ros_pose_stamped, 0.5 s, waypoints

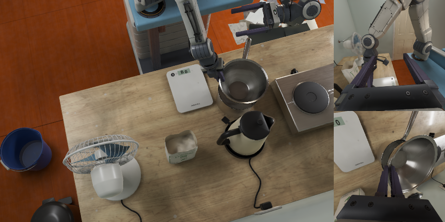R 685 -1 202, 14 37 -92, 32 86 40, 6. L 586 60 427, -16 -97 -15, -98 15 9, 80. Camera 1165 -351 1365, -33 8 -94, 28 96 -1
right_pose: {position: {x: 0.6847, y: -0.0009, z: 0.2021}, orientation: {x: 0.172, y: 0.964, z: 0.199, w: 0.036}}
right_gripper: {position: 0.0061}
left_pose: {position: {x: 0.5857, y: 0.0597, z: 0.4269}, orientation: {x: 0.516, y: -0.557, z: 0.398, w: 0.515}}
left_gripper: {position: 0.0800}

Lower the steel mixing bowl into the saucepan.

right_pose: {position: {x: 0.6858, y: -0.0022, z: 0.1561}, orientation: {x: 0.172, y: 0.964, z: 0.198, w: 0.034}}
right_gripper: {position: 0.0000}
left_pose: {position: {x: 0.5854, y: 0.0597, z: 0.4271}, orientation: {x: 0.516, y: -0.557, z: 0.398, w: 0.515}}
